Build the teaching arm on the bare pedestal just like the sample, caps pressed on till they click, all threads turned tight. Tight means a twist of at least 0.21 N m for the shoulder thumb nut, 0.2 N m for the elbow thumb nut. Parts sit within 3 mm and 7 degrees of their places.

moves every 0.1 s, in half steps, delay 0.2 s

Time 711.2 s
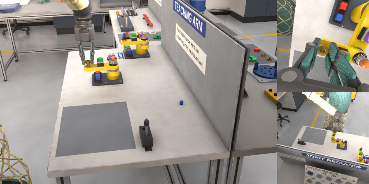C528 R440619562500600500599500516023e428509455

R499514502499500502500
R500518500
R498522499
R500500500
hold
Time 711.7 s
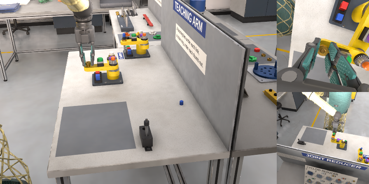C528 R440621562500600500599500516023e429510455

R499498502
hold
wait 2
R498500501500500500510
hold
hold
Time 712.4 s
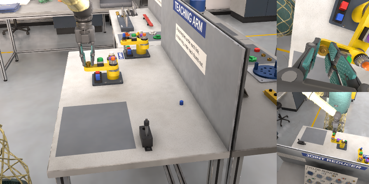C528 R441621562500600499599500516023e429509455

hold
R500498500
R500492500
R500484500500500500479
R500486500
hold
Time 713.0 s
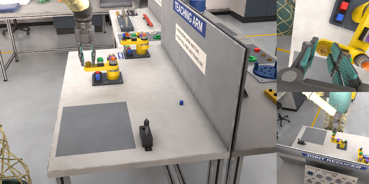C528 R440620562500600500599501516033e428509455

hold
hold
R500504500
R500510500
R499512502
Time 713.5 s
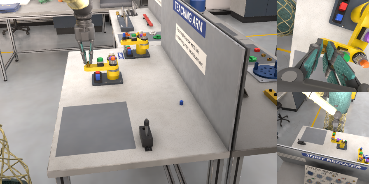C528 R440618562500600500599501516012e428508455

R499516502
R499520502
R500524500e508516502
R500528500e510518503
R500530500e509516505
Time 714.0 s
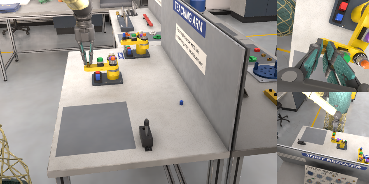C528 R440619562500600499599500516012e428508456

R500530500e509514506
R499528502e509514506
R500528500
hold
hold
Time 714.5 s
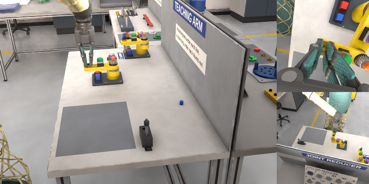C528 R440621562500600500599500516012e429510456

R500532500
R500534500
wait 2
R500520500
R502506499
R506482491
R515460475e489490466
